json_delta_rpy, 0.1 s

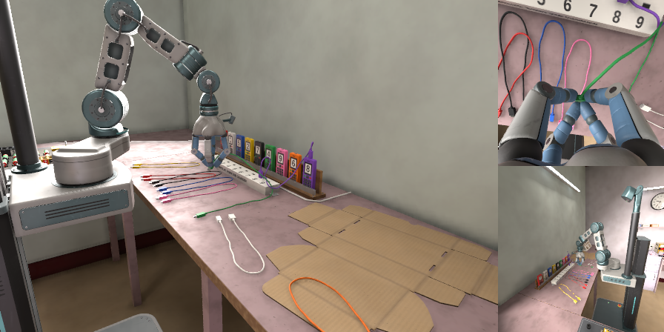R 435 8 104, 0 -1 -100, -57 -82 1, 9, tips 0 -20 154, 18 0 155, 0 7 151, -9 0 152. Base. Camera -41 -921 416, 54 79 -30, 83 -56 1

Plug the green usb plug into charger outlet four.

{"arm": {"position": {"x": 11.9, "y": 14.2, "z": -2.5}, "rotation": {"roll": 0.3, "pitch": -4.2, "yaw": -1.2}, "grip": 0.00}}
